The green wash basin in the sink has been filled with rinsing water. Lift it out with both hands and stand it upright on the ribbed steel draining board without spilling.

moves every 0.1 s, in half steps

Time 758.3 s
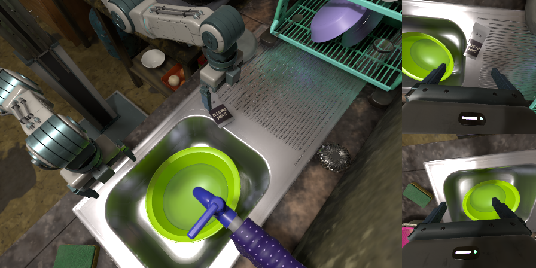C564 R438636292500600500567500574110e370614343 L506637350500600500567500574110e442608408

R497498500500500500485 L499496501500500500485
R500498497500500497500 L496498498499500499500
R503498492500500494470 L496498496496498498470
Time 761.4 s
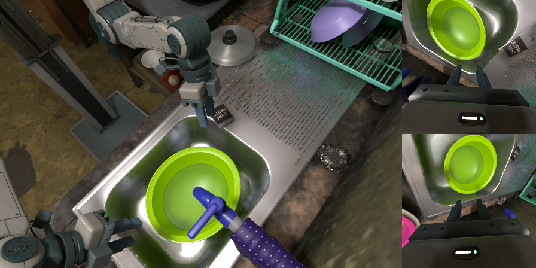C564 R457632260549583526542452577036e364597309 L496632326512592463535531588036e429615405

R500516503e504510496 L500516503e506516497
R497534503e504526496 L500534503e506532497
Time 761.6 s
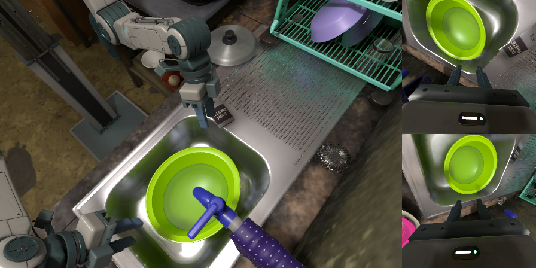C564 R457633260549583526542452577036e364598309 L496634326512592463536531588036e429616405

R497550503e504538496 L500550503e504544499
R499560501e503544497 L499562501e503550500
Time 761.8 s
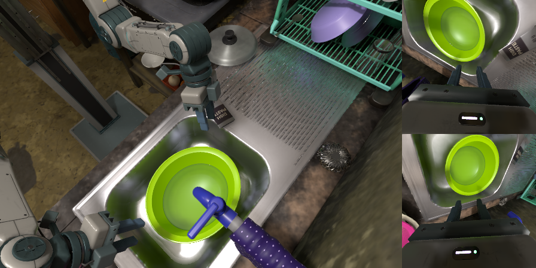C564 R457638260549583526542452577036e364601309 L497638327512592463536531588036e429619405

R499560501e504546496 L499562501e501552499
R499556501e504546496 L499558501e503552497
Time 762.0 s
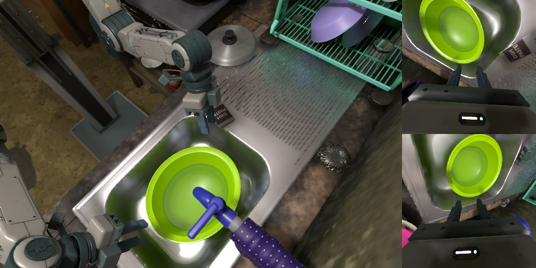C564 R457643260549583526542452577036e364605309 L497643326512592463535531588036e429624405

R497550503e504548496 L499550501e504552496
R497550503e504548496 L499550501e504552496
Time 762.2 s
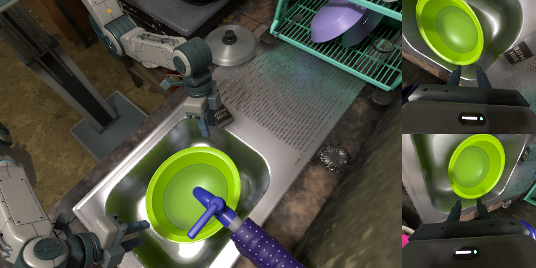C564 R457647260549583526542452577036e364609309 L497648326512592463535531588036e429628405

R497552503e504548496 L499552501e504552496
R498552504e504548496 L499552501e504552496
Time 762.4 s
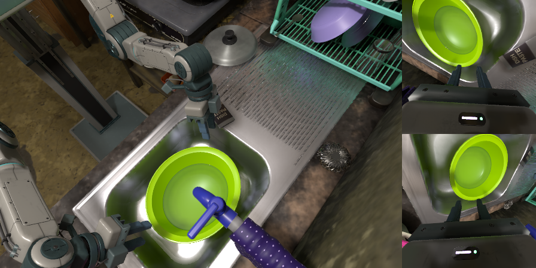C564 R457651260549583526542452577036e364614309 L497652326512592463536531588036e429632405

R500552503e504548496 L499552501e503552497
R500554503e506548497 L499554501e504554499
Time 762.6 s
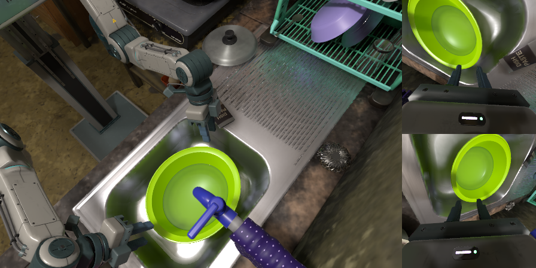C564 R457656260549583526542452577036e364618309 L497656326512592463536531588036e429636405

R499554501e504548496 L498552504e504554499
R497552503e504548496 L498552504e504554499
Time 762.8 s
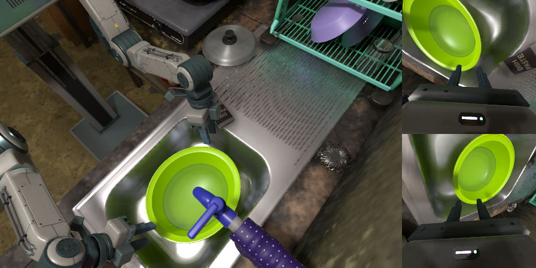C564 R457660260549583526542452577036e364622309 L497661326512592463536531588036e429641405

R497552503e504548496 L498552504e504552499
R497550503e504548496 L499552501e503550497
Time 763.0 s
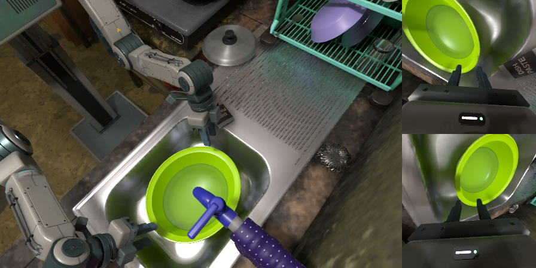C564 R457664260549583526542452577036e364627309 L497665327512592463536531588036e429645405

R497548503e504546496 L499548501e504550496
R499538501e506544495 L499538501e507546493
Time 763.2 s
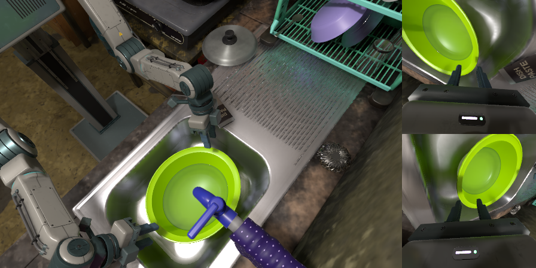C564 R457668260549583526542452577036e364631309 L497669326512592463536531588036e429649405

Re506530495 L499522501e506532495
hold
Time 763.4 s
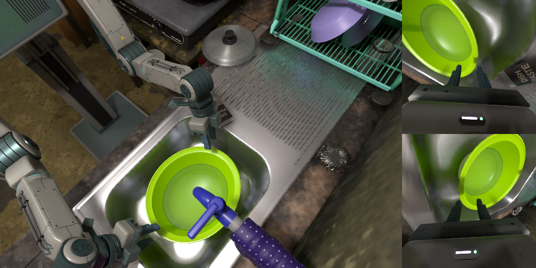C564 R457671260549583526542452577036e364635309 L497671326512592463535531588036e429653405

hold
hold
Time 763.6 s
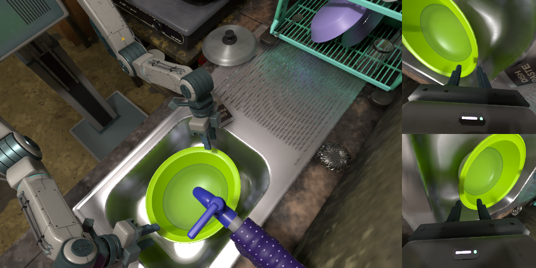C564 R457670260549583526542452577036e365635308 L497671326512592463536531588036e429654405

hold
hold
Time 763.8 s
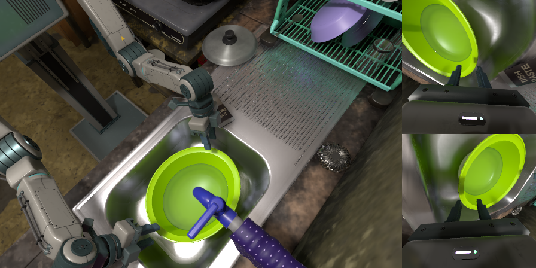C564 R457670260549583526542452577036e365635308 L496671326512592463536531588036e429654405

hold
R499506501 L500508503
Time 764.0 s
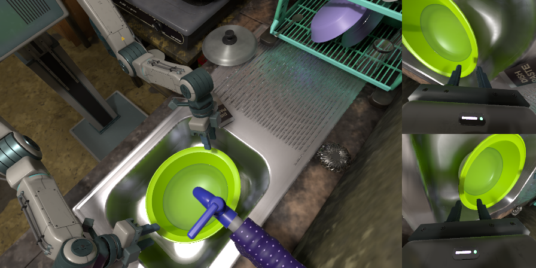C564 R457671260549583526542452577036e365635308 L497671326512592463536531588036e429654405

R499516501499500501500 L501516504
R499532501 L504534504
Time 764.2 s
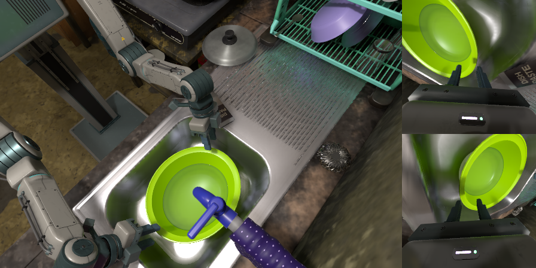C564 R457672260549584525542452577036e365635308 L497673327512592463536531588036e429654405

R504546502 L505546503
R510560505499498501500 L506560497
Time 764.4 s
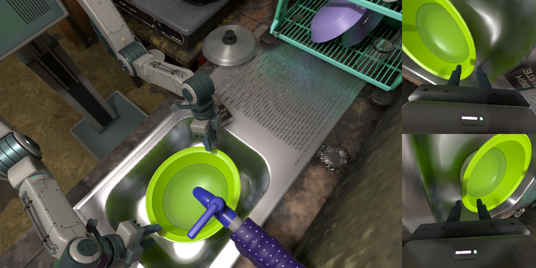C564 R457676260548584525542453577036e365636309 L497676327512592463535531588036e429655406

R517566507 L506568492
R521564511497500500500 L508568488
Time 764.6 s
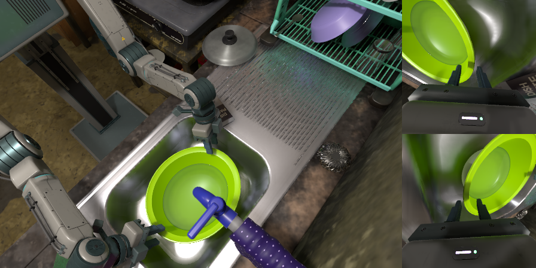C564 R458681260548584525542453578036e366635309 L498682326512592463535531588036e428655407

R522558513 L506564486500500500500
R520544514 L505550488
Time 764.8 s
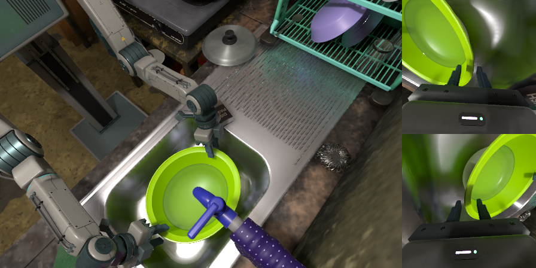C564 R460686261548584525542453578036e367634309 L499687325512592463535531588036e428655407

R516530512 L503536489
R509516508
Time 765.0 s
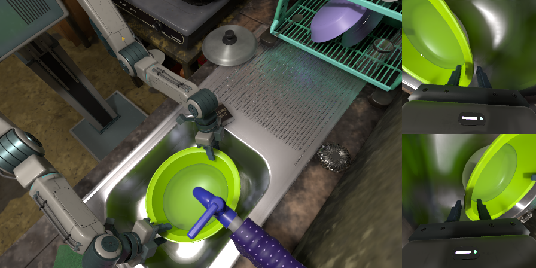C564 R462689261548584524542453578036e368632309 L499690324512592463535531588036e428655407

R503506506 L499508496
hold
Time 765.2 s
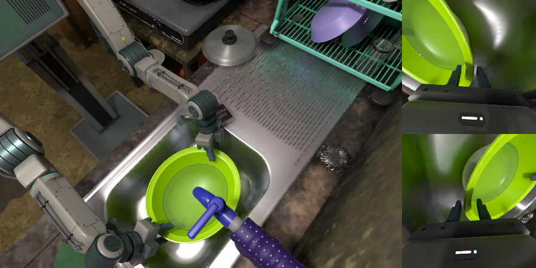C564 R462689262548584524542453578036e369631309 L499691323512592463535531588036e429655406

R497498503500500500464 L499498501500500500464
L499498501
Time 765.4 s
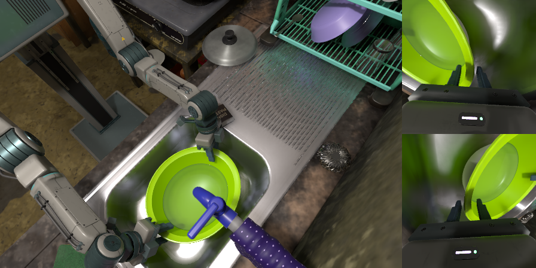C564 R462690262548584524542453578036e369631309 L499691323512592463535530588036e428655406

hold
hold
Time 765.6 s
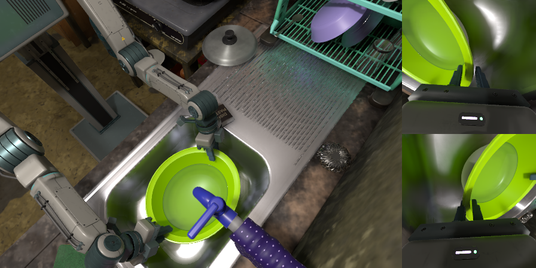C564 R463689262548584525542453578014e369631309 L499691323511592463536531588021e429655406

hold
hold
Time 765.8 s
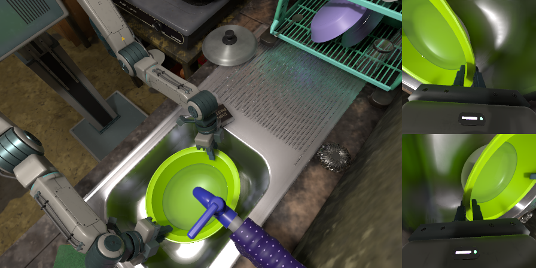C564 R463689262548584525542453578014e370631309 L498691323511592462537532588018e428655406

hold
hold
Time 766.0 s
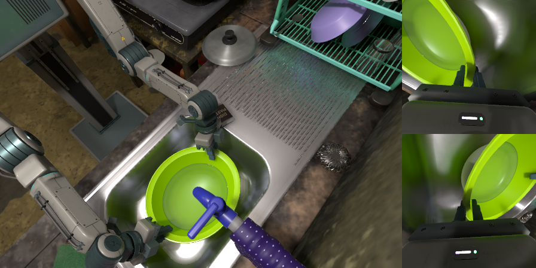C564 R463689262549584525542453578014e370631309 L498691323511592462537532587018e428655406

R494494500 L503496506
R494488500 L503488506
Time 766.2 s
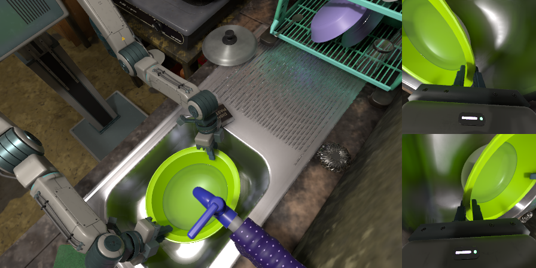C564 R463689262549584525542453577014e369631309 L498691323511592462537532587018e429655406

R494474500 L504476507
R494458500 L504458507
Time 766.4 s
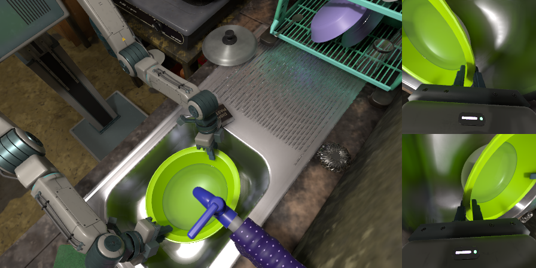C564 R463689262548584526542452577014e369632310 L498690323510592462537532587018e428655407

R496432504 L507432510
R498406507497500497500 L509408513501496499500
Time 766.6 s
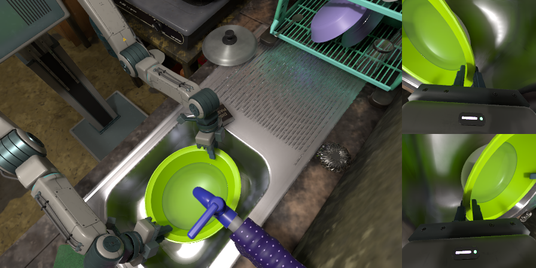C564 R463685262547584526543452577014e369632310 L499687323509592463537532587018e429655406

R501388516499502496500 L514390519500498497500
R504378523503504495500 L523380523500500497500
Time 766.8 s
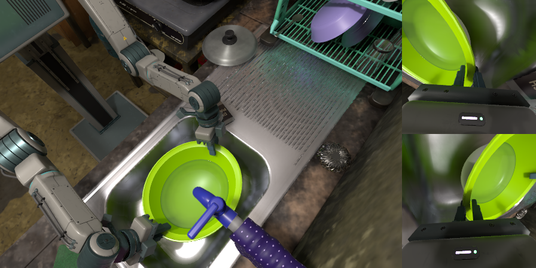C564 R463678263548584526543452576013e369633310 L499679324509592462538532587018e431653405

R511374533506506492500 L534378529499502499500
R517374543509508492500 L546378537499504499500
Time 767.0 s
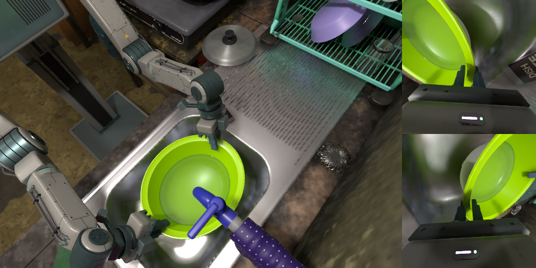C564 R465669266550582527544449574013e369633311 L502671325507592462540532586017e434651405

R524380557513508491500 L554382546499504499500
R527384567515508490500 L562386552499506499500
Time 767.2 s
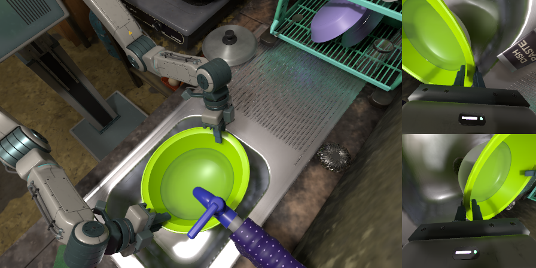C564 R467661270553580528545445570012e370634313 L506663328505592462542533585017e439648406

R531390574516508488500 L569392559497506497500
R535398581518508487500 L573400564496506498500
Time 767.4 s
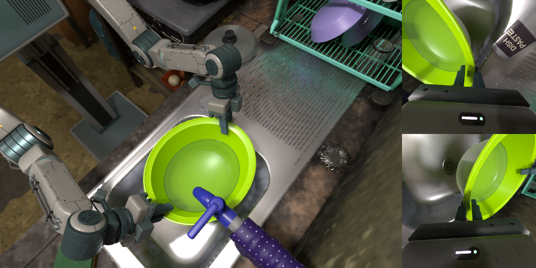C564 R470654275557577530546441566011e371635315 L511656332503592461545533583017e445644407

R540408587519506486500 L578410570496504498500
R544416592521504484500 L581418575497504497500
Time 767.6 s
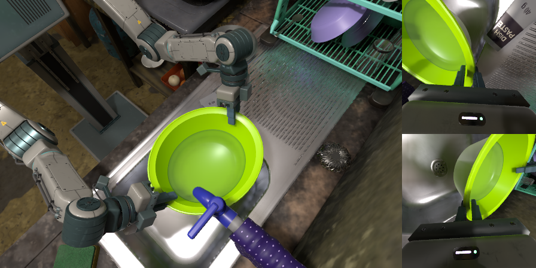C564 R474648282561573531546435561010e373636318 L516650337501592460548534581017e450640410

R551426596521502484500 L585428580497502497500
R554434599522502483500 L586436587497500497500
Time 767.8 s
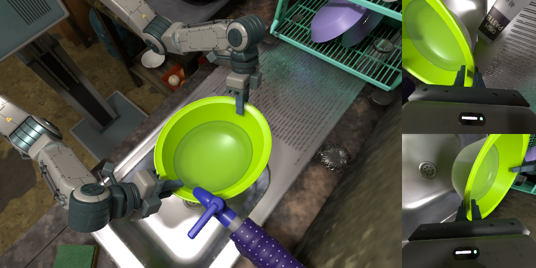C564 R479644289564570533545431557010e375636322 L522646342500592460551535579017e456636413

R559442603525500480500 L588448593499498496500
R564448601528500478500 L588458596
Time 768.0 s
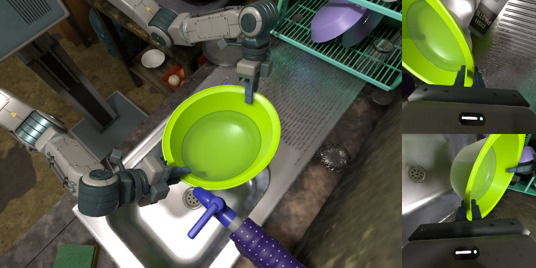C564 R484641296567565536543427553011e378636326 L529642349498592460553535577016e461633417

R565456600530500476500 L588468598500492494500
R568462597530498476500 L586474600502490493500
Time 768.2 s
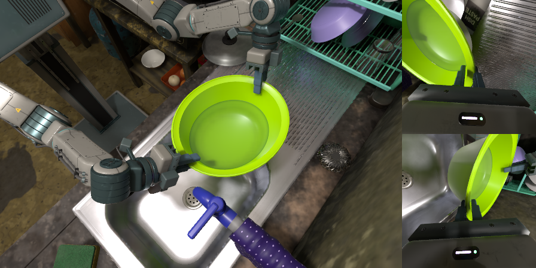C564 R490639304570560539540422548012e380636330 L535641356498591460554535577016e466629422

R570466596530496476500 L585482601503488492500
R573470593528494478500 L583486602505484490500
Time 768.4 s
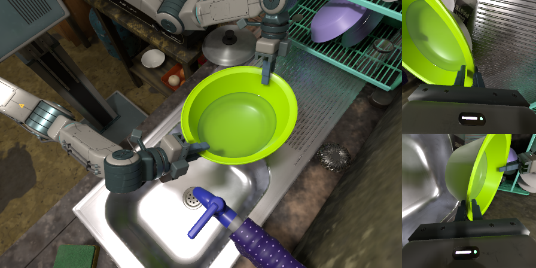C564 R496638311573554543536417544013e382636334 L541640363498592460554535577016e469627426

R574474592528494478500 L583492605508482488500
R574478592527494476500 L582496607511482485500
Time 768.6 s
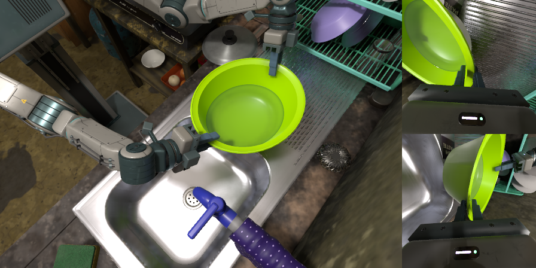C564 R503638318574548547532414539014e385634337 L548640371500592461554533577016e472625431

R574482592525492477500 L582500609512480484500
R573486591524492479500 L579504609515480484500
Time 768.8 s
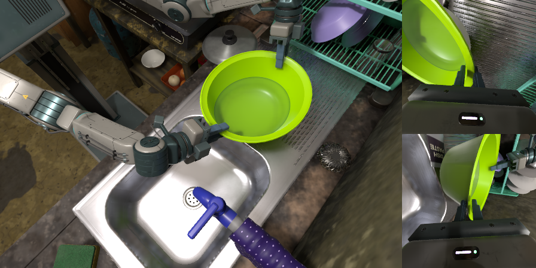C564 R509638324576542550527410535004e387631339 L554641379504593463553529580017e474623435

R569492589522494480500 L575508605518480484500
R564500587519494483500 L566514594519482486500
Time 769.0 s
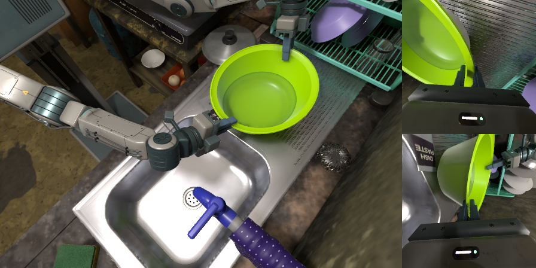C564 R516640331577537553524408530004e390628340 L560643387507593465553527581017e476621439

R551502575515494484500 L555520582519482486500
R538504560514494485500 L540526566518482487500
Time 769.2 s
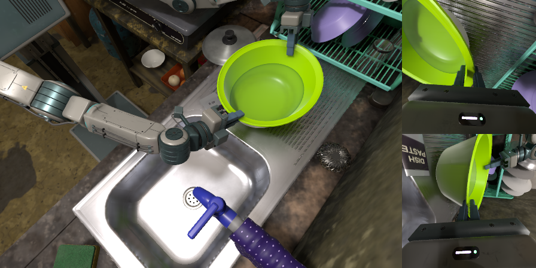C564 R521642336577534555522406527005e393623341 L564645393509594467552524582017e477619442

R522504542 L527526545
R508500527 L515524529
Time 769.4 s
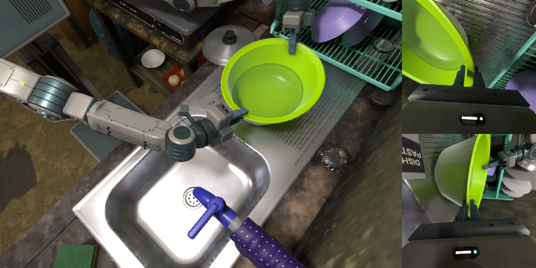C564 R523644339577532556520406526005e395618341 L567647396511594468552522583018e477619443

R496498517 L508520517512486492500
R492502512507498493500 L504522513
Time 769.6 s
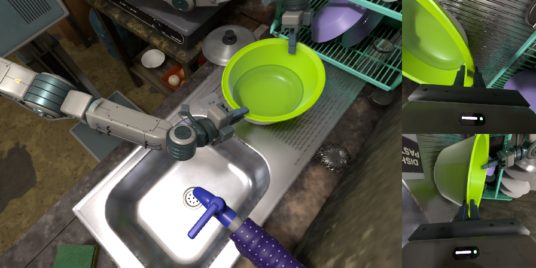C564 R523644340578530555518405526005e396615340 L567647397513593467552522583018e477620445

R492502509
R494502508
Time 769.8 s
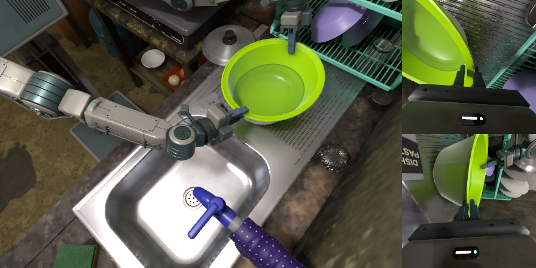C564 R523644340578529555518405526005e396614340 L566648397514593467551522583018e477621445

L505516506
hold
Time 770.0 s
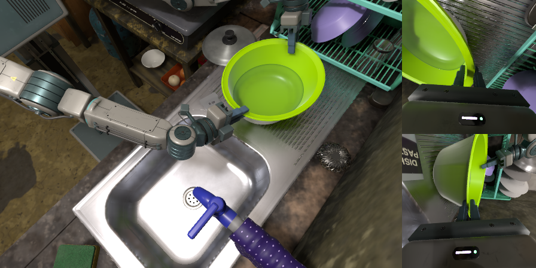C564 R524644340578529555517405526005e397613339 L567648397515593467551521583018e477621445

hold
hold
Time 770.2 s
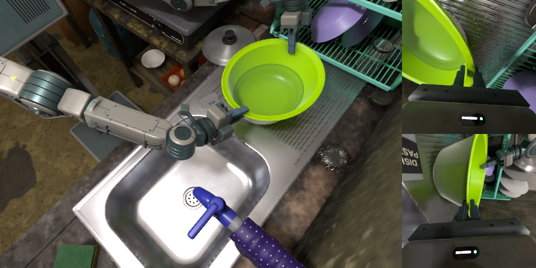C564 R524644340578529555517405526005e397612339 L567648397515593467551521583018e477621445

R499500499500500500500
hold
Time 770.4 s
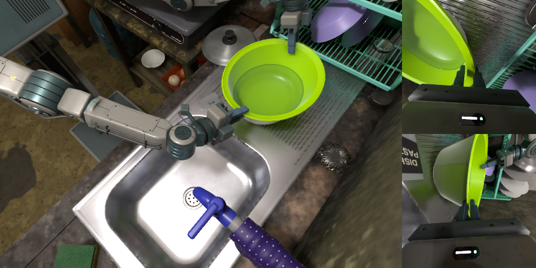C564 R524644340578530555518405526005e397612339 L567648397515593467551521583018e477621445

hold
R497500500
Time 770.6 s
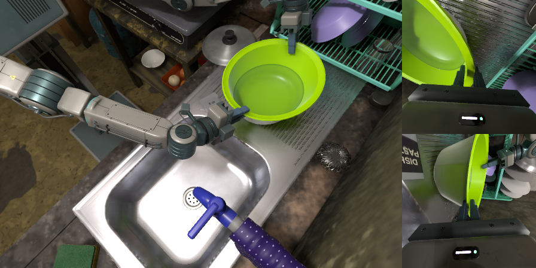C564 R524644340578531555519406527005e397611339 L567648397515593467551521583019e477621445

hold
hold
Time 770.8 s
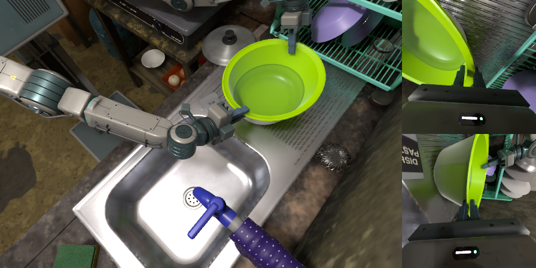C564 R524644340578531555519406527005e397612339 L567648397515593467551521583019e477621445

R497500500500500500500
hold
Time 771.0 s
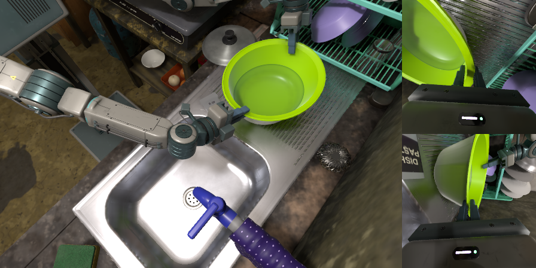C564 R524644340577532554519406528005e397612339 L567648397515593467551521584019e477621445

hold
hold
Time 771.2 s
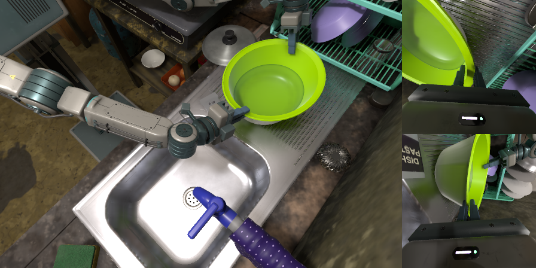C564 R524644340577533554520406529005e397611339 L567648397515593467551521584019e477621445

R497498500503500497537 L501514504514492501523
hold
